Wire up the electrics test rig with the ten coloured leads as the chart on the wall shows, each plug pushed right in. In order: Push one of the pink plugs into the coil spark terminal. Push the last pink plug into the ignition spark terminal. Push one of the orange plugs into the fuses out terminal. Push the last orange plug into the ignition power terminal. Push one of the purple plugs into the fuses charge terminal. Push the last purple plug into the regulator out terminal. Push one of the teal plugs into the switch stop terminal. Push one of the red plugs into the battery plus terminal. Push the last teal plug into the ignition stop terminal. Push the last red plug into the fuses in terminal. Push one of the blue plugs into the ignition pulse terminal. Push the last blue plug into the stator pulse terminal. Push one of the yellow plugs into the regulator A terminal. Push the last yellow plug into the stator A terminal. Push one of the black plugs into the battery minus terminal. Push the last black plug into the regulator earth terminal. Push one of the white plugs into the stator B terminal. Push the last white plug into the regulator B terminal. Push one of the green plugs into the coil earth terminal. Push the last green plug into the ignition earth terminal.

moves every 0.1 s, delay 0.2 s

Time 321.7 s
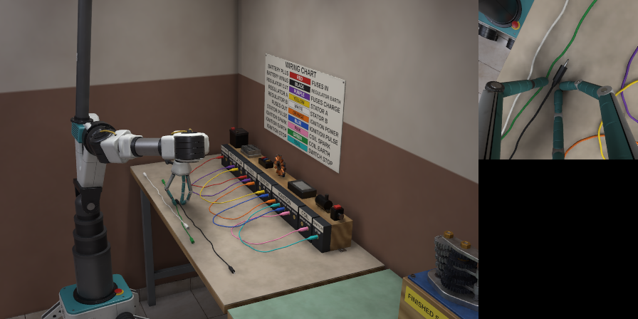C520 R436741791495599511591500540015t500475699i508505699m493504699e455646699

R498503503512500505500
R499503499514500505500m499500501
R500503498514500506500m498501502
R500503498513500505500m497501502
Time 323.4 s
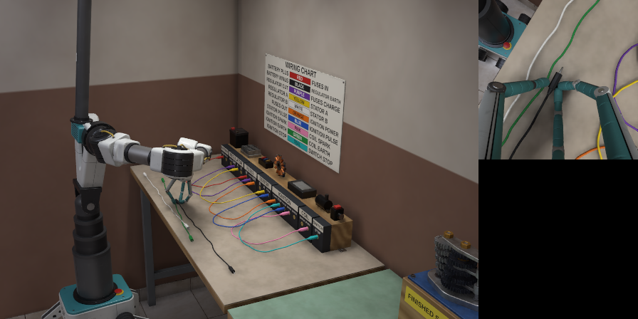C520 R435741794485593532591500541010t500476699i506502700m496502699e446655684

Rt500510498i483493493m513494494
R498497501t500520494i472487485m524487487
R498487501t500526491i464483479m532483481
R498481501m533483481
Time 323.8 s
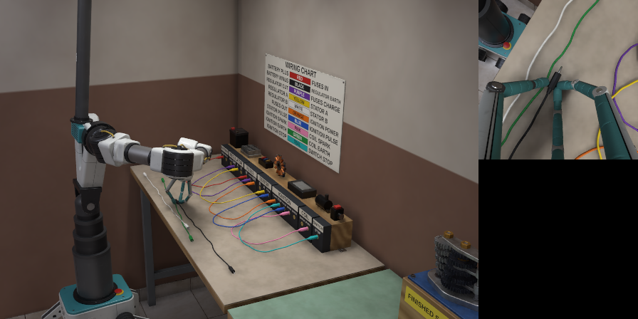C520 R435741794485593532591500541008t500476699i505500701m497500699e446655684

R498483500t500515495i474488486m524488487e494495494
Rt500514496i474488487m523488488
hold
hold
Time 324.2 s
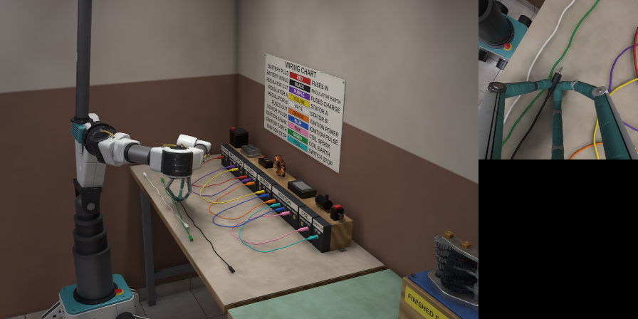C520 R434737794485593533591500541005t500481697i504500700m497500699e445654684

hold
hold
hold
R499488504500505500500
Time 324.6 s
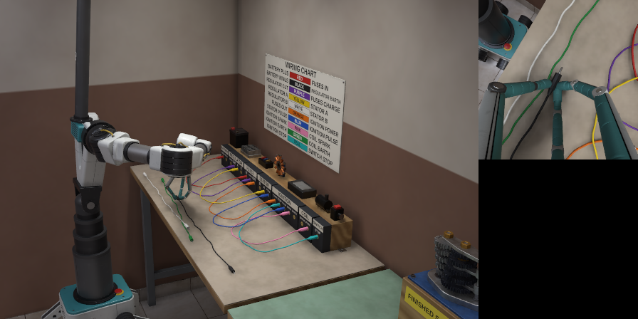C520 R435737794485593533591500541005t500480697i504500700m497500699e445653683

R501478509500510500500
R503474517500520500500
R505477525500529500500
R506483530500536500500
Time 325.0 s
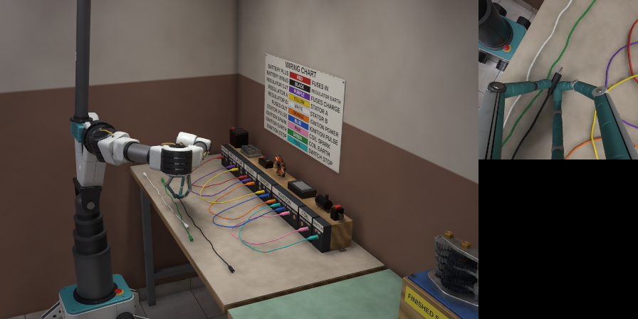C520 R435734795487593533593500537005t500480697i504500700m497500699e445653684

R507485533500539500500
R507486534500540500500e520469541
R507486536500540500500
R509487542500541500500
